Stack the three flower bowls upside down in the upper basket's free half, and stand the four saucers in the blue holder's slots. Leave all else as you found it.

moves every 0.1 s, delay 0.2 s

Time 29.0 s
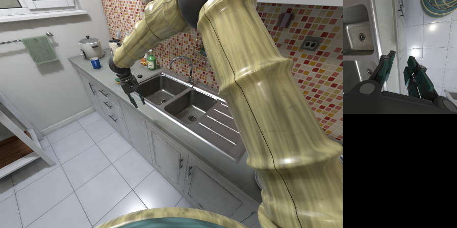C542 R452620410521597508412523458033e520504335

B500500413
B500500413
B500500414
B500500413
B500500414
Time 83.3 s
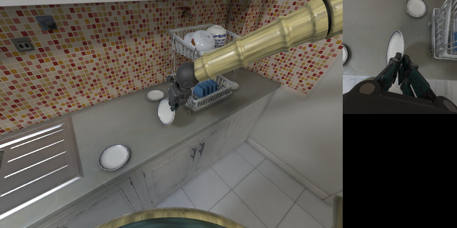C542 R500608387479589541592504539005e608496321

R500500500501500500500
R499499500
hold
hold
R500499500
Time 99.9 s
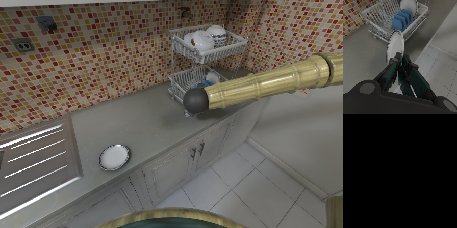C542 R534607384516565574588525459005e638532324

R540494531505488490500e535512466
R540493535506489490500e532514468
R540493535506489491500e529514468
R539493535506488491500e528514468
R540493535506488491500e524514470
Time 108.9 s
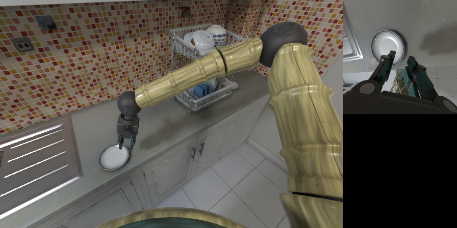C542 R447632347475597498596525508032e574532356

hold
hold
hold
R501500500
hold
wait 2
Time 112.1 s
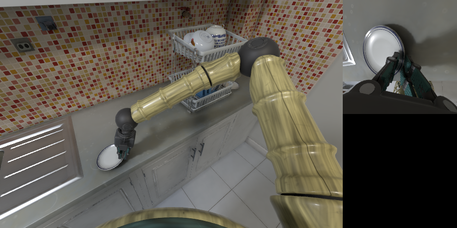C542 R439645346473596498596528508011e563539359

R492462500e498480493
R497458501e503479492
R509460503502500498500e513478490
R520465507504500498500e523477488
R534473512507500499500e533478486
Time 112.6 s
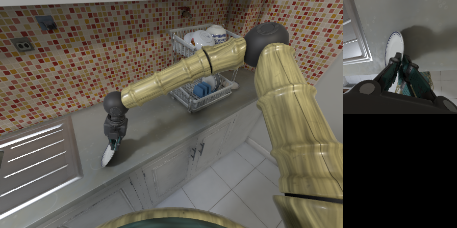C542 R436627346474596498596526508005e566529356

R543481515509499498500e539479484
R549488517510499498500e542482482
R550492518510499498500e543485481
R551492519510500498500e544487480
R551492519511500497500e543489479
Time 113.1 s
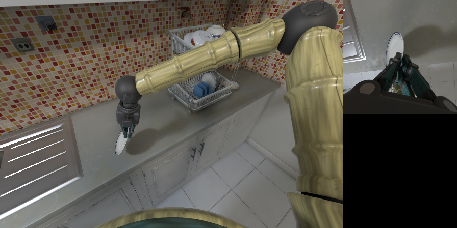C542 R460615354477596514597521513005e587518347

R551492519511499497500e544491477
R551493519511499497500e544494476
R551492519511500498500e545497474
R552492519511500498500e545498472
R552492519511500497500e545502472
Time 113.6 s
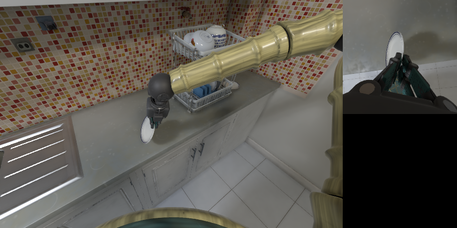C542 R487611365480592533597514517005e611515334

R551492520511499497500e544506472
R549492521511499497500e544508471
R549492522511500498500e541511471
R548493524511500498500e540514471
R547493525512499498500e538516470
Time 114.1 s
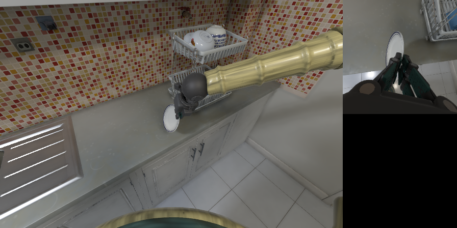C542 R512607375483585549598507521005e635518319

R547493526512499497500e536519471
R546493527511500497500e533521473
R545494529511500498500
R545494530511500498500
R544493531512500498500
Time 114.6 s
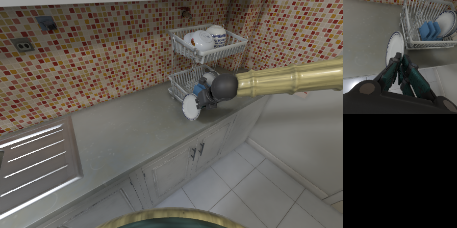C542 R540604391486573567597498522005e653529303

R543494533512500497500e523524479
R542495534511499497500
R541495535511499498500
R541494536512500498500
R540495536512500498500
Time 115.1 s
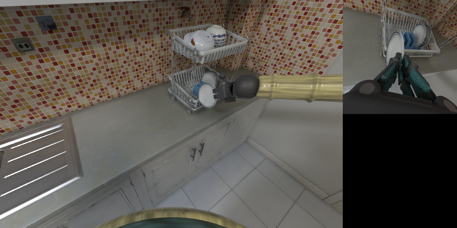C542 R561601406488560579597490522005e665540292

R536496533510499498500e510520491
R531496528509499498500
R523496522508500499500
R515497515506500499500
R508498509
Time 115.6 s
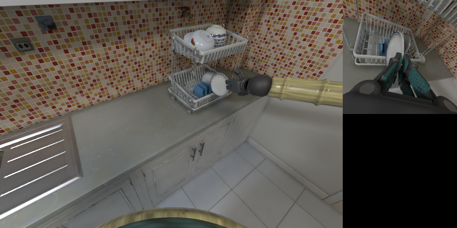C542 R581599424489545588596483521005e669548288

R503499504
R501499501501500500500
hold
hold
R499499500
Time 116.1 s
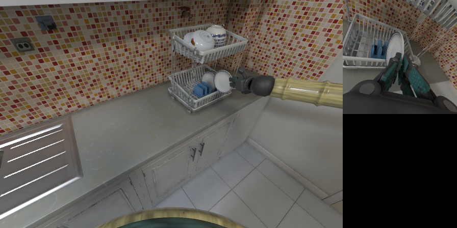C542 R585598427489542590596481521005e670549287

hold
hold
R498499500
hold
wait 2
R496499504
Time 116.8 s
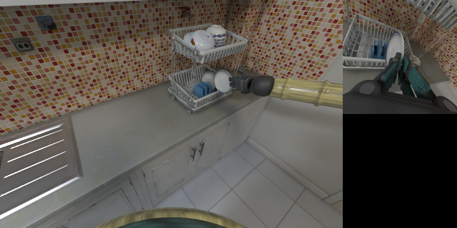C542 R584598428489542590596481520005e670549288

R491501511
R485504519
R480506525
R479507528
R479508528501500499500e480499533
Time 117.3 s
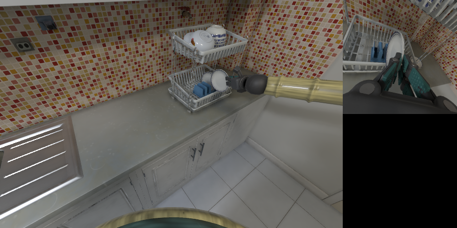C542 R578601437489542590596481521005e664546297

R481510525e482502529
R483512523e483505527
R485514520
R486515518
R489515514
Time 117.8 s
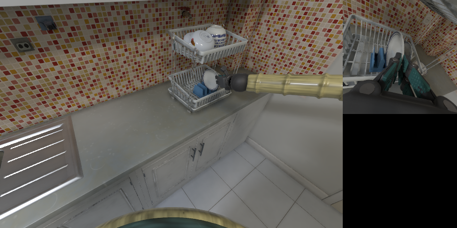C542 R569608450489542590596480520005e654547313

R491514511
R493512509
R494511508
R495510507
R496508505500500500511
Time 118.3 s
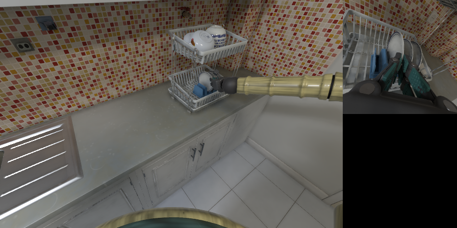C542 R565615455489541590596480520005e648550320

hold
R498500500
hold
hold
hold
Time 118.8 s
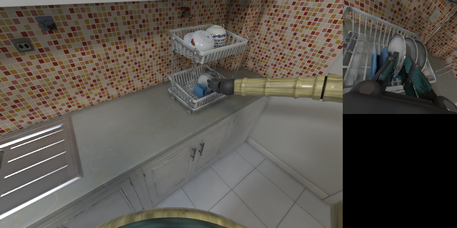C542 R564617457489541590596480520017e647551322

R501497493
R501493486
R502487477e513498484
R503485470500500500504
R504482466
R503481465500500500503
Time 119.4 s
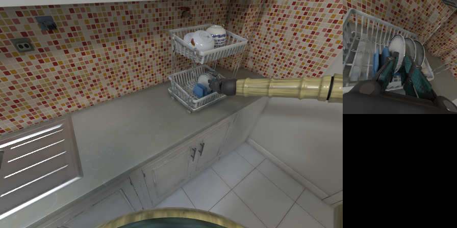C542 R565612448489541590596480520019e653550316

R502484472
R501489482
R501495492
hold
hold
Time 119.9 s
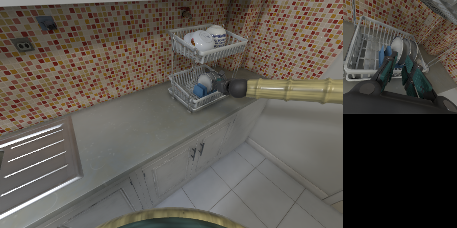C542 R566605435489541591596480520022e659547306

hold
R498500500 B500500497
B500500490
B500500480
R501499499 B500500469
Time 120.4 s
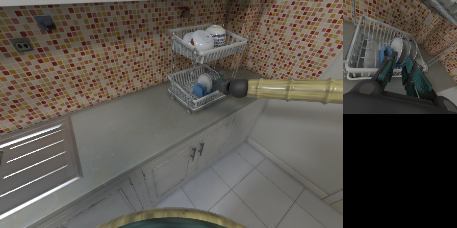C542 R566606435489541590596480520022e658546308

R502499498 B500500460
B500500451
B500500442
R500500499 B500500435
R501499499 B500500429
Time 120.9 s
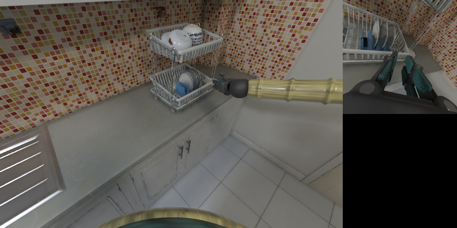C542 R566606435489541590596480520022e659546306

B500500425
R500499500500501500500 B500500421
B500500420
R499500499 B500500418
B500500421
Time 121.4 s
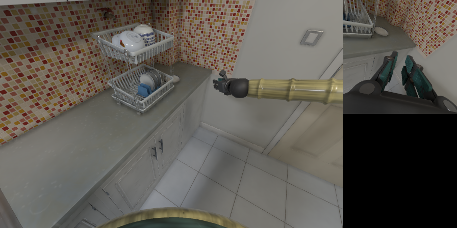C542 R567606435490541590596480520022e659547306

B500500423
B500500426
B500500432
B500500439
R498499501500500500500 B500500445
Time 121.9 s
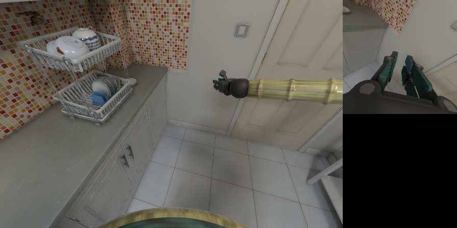C542 R567606435490541590596480520022e659547306

B500500454
R498500500 B500500464
B500500474
R497500501 B500500484
R497499501e501504501 B501500494
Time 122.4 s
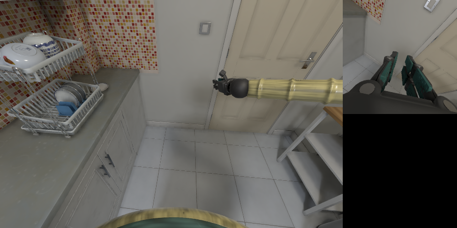C542 R567606435490541590596481520022e658547307

Re500502501 B507500500
B517500501
B527500500
B537500500
B546500500
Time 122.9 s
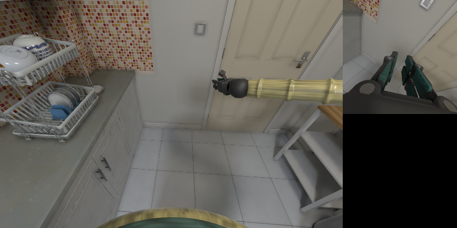C542 R566605436490541591596480520022e659547305

B553500500
R499501501 B559500500
B564500500
B567500500
B568500500
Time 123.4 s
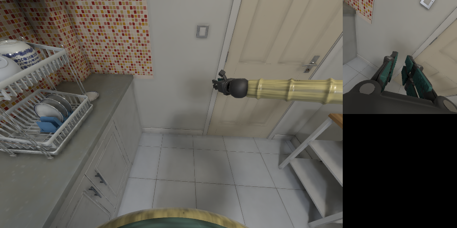C542 R566606436490541591596480520022e659547303

B567500500
B564500500
B559500500
B553500500
B546500500
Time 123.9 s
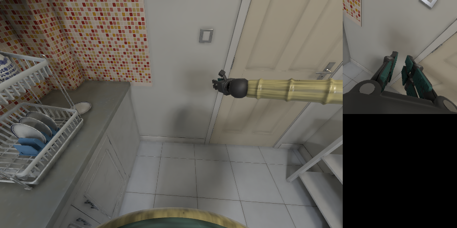C542 R566606435490542590596480520022e658547306

B537500500
B528500500
B517500500
B507500501
B501500510
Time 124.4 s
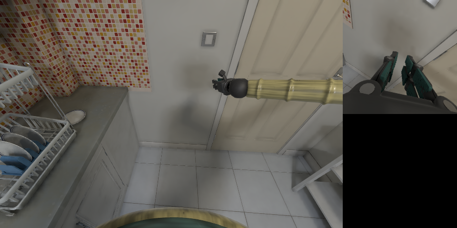C542 R566606435490542590596481520022e658547306

B499500524
R497500501500499500500 B499500539
R496501502 B500500552
R497500501 B500500563
B499500569
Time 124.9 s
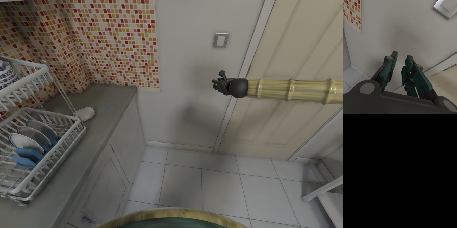C542 R566606436489541590596481521022e658547307

R498499500 B499500571
R498499499 B500500569
B500500563
B500500554
R501499499 B500500540
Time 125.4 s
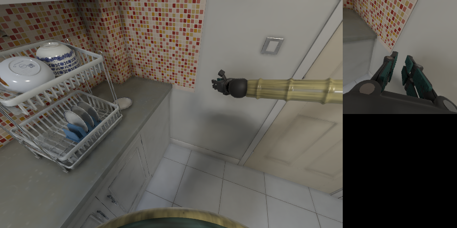C542 R565606436489541590596481521022e660547304

B500500526
R502499499
R502499498500500500500
hold
hold
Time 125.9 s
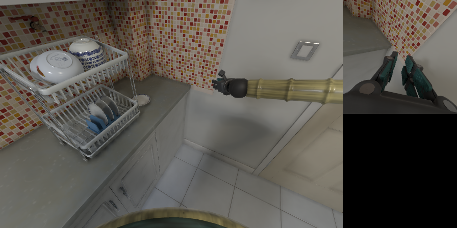C542 R566606436489541590596481520022e658547307

R499500501
hold
hold
hold
hold
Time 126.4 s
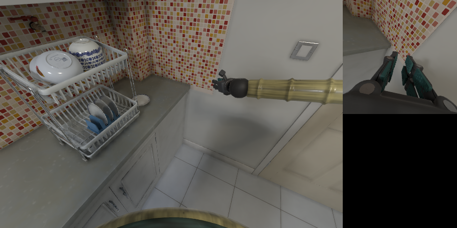C542 R566606436489541590596481520022e658547307

R498500500
R493501501498501501500
R485503502496502502500
R472506505492504504500
R461509507489506506500e467484534
R453510509487508507500e460484539
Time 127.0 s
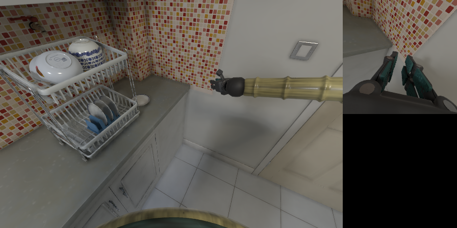C542 R560607437490547588597485519022e653544312

R451512509486508507500e457485539
R451512509486508507500e455487538
R451512508486508507500e455490535
R451512508485508507500e455494533
R450511509486507508500e455498531
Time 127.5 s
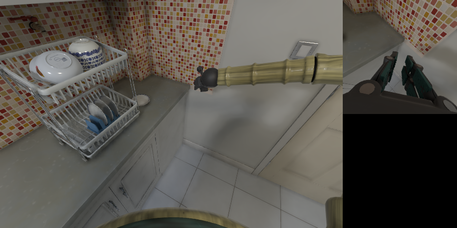C542 R532614442495568573600503504022e631537332

R450512509486508508500e455501529
R450512508486508508503e455506528
R451511509486507508500e457510526
R451511509486507508503e458513524
R451511509486508507500e456516523
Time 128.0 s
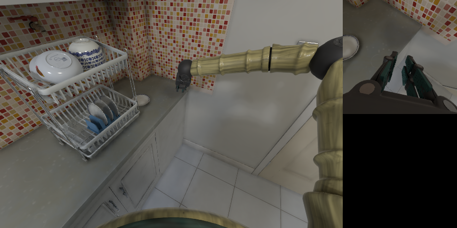C542 R508620446493583555598515489025e607538348

R451511508487508507500e456517521
R450512508487507508500e456521520
R451512509487507508504e456524518
R452512509486508508500e453524516
R452511509487508507500e451525514
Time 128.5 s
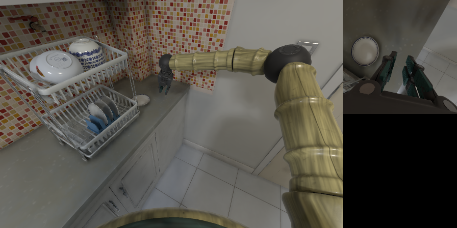C542 R481627451487593533592524470030e582549360

R457509507489507506500e457524510
R464508505491505506500e463521508
R474506505493504505500e471516505
R482503504495503503503e478511503
R489502502497502502500
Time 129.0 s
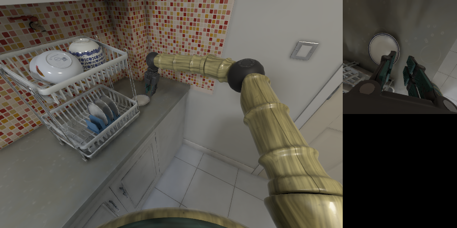C542 R459631455479597514585525454030e560560365

R494501500
hold
hold
hold
hold
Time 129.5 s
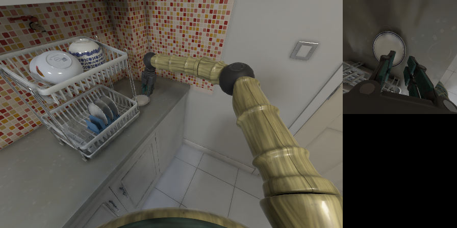C542 R457632455478597513584526452033e556562365

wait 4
R500500500
hold
hold
hold
R499506500
R498514499
R496524499
R494532499e494519502
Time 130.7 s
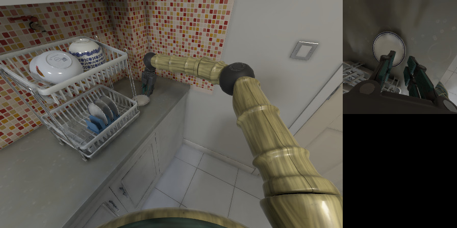C542 R456635455478597513584526452033e556564365

R494534499
R495530500
R496523501
R496516501
R495509502
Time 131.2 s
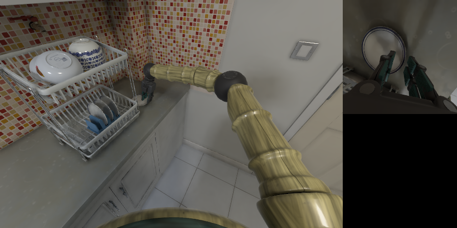C542 R454651455478597513584526452033e552572366

R493504503
hold
R497501501
hold
R500501501500500500467
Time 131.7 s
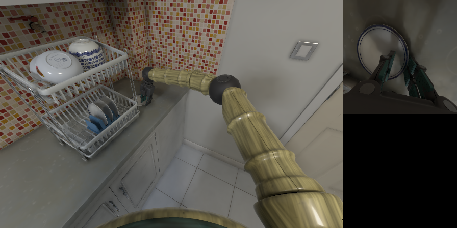C542 R452653456478597512584525452033e549574366

hold
hold
hold
hold
hold
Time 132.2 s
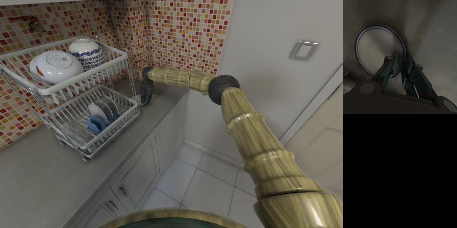C542 R451653456477597513584526452019e549574366

hold
hold
R499496502
R497488504e491497499
R496480506e489493498
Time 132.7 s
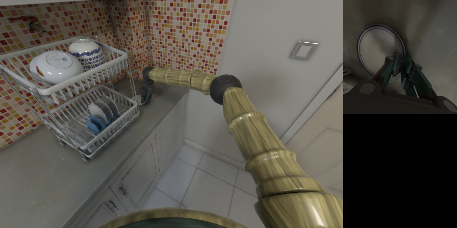C542 R451652457476596513584528453017e550574366

R495476507e486490498
R494472509e482490498
R494467510e481489498
R495462509
R499458506
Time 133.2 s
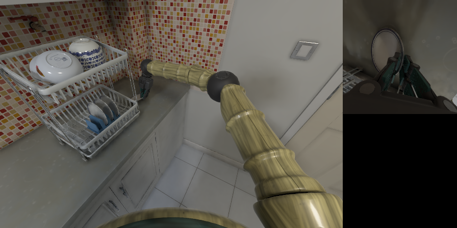C542 R449639460477596513584527453009e544569365

R507461498502499499500
R517464491504497498500
R528471481507495498500e552471497
R534479472510492497500e565472494
R537486466511490497500
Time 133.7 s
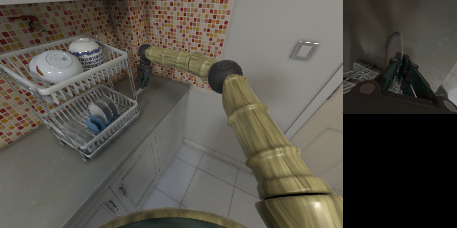C542 R455619458479596518587527458005e553555364

R539489463511490497500
R539491462511490497500e564476482
R539491462512489497500e561480480
R538492463512489497500e556481478
R534492463512489497500e549482477
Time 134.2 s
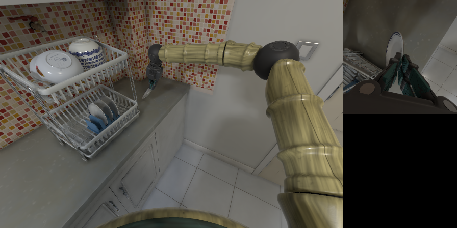C542 R473613441480592534593529478005e588541356

R523492461512489497500e540484478
R512491460512489497500e532485480
R498492459512489496500e517485486
R485492458513489496500e505486492
R475493457513489496500e495487497
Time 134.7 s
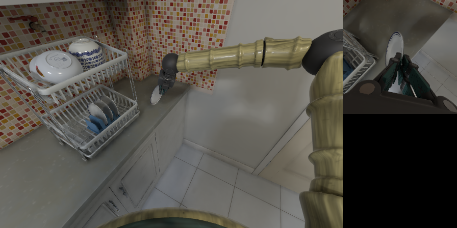C542 R486609421477583550597525504005e608532345

R469493456513489496500e489487500
R467492456514489497500e482490503
R468492456514489497500e481490504
R468493456513489497500e478491505
R467492456513489497500e474492506
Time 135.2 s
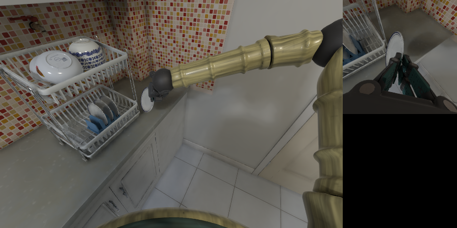C542 R472605397471570565595514528005e601525345

R467492456513489496500e470490506
R467492457514489496500e466489506
R467492456514488497500e464489505
R468493457513489497500e462488504
R471493461512490497500e463490503
